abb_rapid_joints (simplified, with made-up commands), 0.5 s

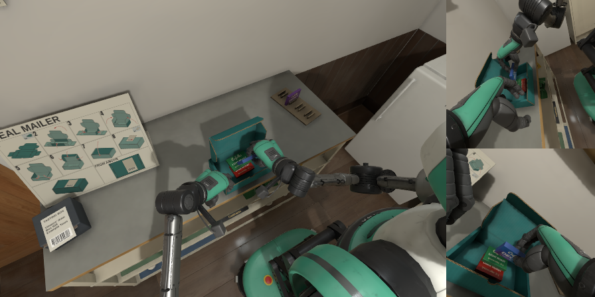R joints 39 3 -64 116 -27 -96 56, 458 90 934, 44 0 -90, 90 2 44, 7, tips 15 33 124, 24 56 126, 6 56 126, -10 42 56, -22 42 51. L joints -6 70 21 126 105 -73 -40, 379 258 954, 3 -8 -100, -37 92 -9, 47, tips 14 -16 124, 23 -78 126, 6 -78 125, -10 -40 66, -22 -39 60. Torso joints 232. Base. Camera 175 356 1578, 47 -25 -85, -47 -88 0
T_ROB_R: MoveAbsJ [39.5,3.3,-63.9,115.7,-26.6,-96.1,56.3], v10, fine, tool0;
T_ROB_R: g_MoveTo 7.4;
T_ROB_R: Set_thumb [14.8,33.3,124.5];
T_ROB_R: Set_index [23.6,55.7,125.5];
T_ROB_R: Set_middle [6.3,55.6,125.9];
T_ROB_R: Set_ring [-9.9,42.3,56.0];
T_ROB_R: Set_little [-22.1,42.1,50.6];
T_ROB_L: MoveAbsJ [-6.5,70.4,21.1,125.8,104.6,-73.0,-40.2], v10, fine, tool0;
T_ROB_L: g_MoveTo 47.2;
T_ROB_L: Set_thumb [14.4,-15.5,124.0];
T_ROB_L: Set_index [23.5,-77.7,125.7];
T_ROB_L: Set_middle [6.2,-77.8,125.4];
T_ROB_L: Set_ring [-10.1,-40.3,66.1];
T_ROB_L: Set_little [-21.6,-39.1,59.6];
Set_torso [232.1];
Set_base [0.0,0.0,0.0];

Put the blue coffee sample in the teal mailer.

T_ROB_R: MoveAbsJ [39.4,5.3,-68.4,110.6,-35.2,-88.0,63.5], v60, fine, tool0;
T_ROB_R: g_MoveTo 0.0;
T_ROB_R: Set_thumb [14.9,46.2,120.5];
T_ROB_R: Set_index [22.6,50.6,123.5];
T_ROB_R: Set_middle [5.5,49.5,123.7];
T_ROB_R: Set_ring [-10.7,43.1,56.0];
T_ROB_R: Set_little [-21.7,42.1,50.5];
T_ROB_L: g_MoveTo 47.3;
T_ROB_L: Set_thumb [15.0,-15.2,124.6];
T_ROB_L: Set_index [23.9,-78.4,125.7];
T_ROB_L: Set_middle [6.2,-77.2,125.4];
T_ROB_L: Set_ring [-10.2,-40.4,65.4];
T_ROB_L: Set_little [-21.2,-39.3,59.9];
Set_base [0.0,-0.2,0.0];
